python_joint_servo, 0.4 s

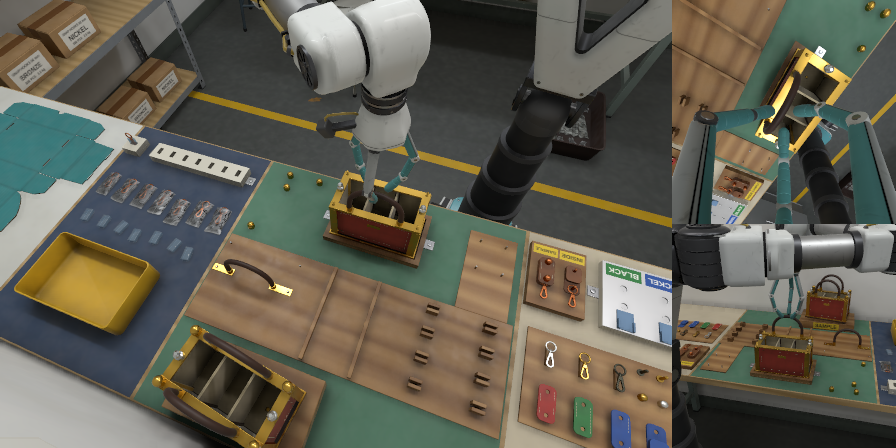R joints 93 63 -89 117 -87 92 45, 401 -227 206, -3 1 -100, -99 -16 3, 27, tips 0 -20 200, 18 10 199, -17 10 199. Torso joints 395. Base. Camera 773 -84 740, -44 -28 -86, -49 87 -4
arm.servo_j([1.622, 1.106, -1.561, 2.050, -1.515, 1.613, 0.788])
arm.gripper.move(0.027)
arm.move_thumb(0.000, -0.020, 0.200)
arm.move_index(0.018, 0.010, 0.199)
arm.move_middle(-0.017, 0.010, 0.199)
torso.move(0.395)
base.move(0.000, 0.000, 0.000)

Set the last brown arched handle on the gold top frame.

arm.servo_j([1.640, 1.131, -1.548, 1.853, -1.516, 1.647, 0.575])
arm.move_index(0.018, 0.010, 0.200)
arm.move_middle(-0.018, 0.010, 0.199)
